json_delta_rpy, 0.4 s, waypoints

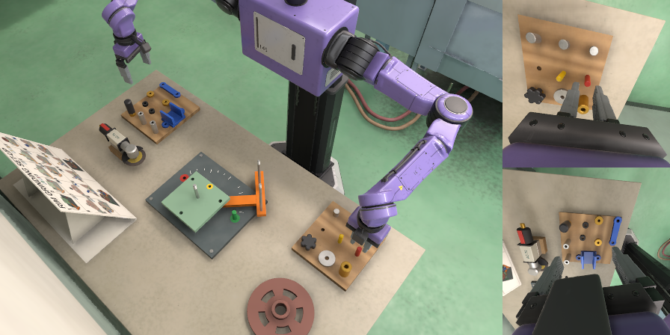R 432 -359 1022, 0 0 -100, -97 -26 0, 94. L 421 537 915, 0 0 -100, -1 100 0, 28. Base. Camera 939 661 1965, -40 -40 -82, -67 74 -4

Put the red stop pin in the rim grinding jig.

{"right": {"position": {"x": 0.2, "y": -0.7, "z": -0.4}}, "left": {"position": {"x": -0.6, "y": 2.5, "z": -43.6}, "rotation": {"roll": 0.4, "pitch": 0.1, "yaw": 0.1}}, "base": {"forward": 0.1, "left": 0.0, "turn_left": 0.0}}
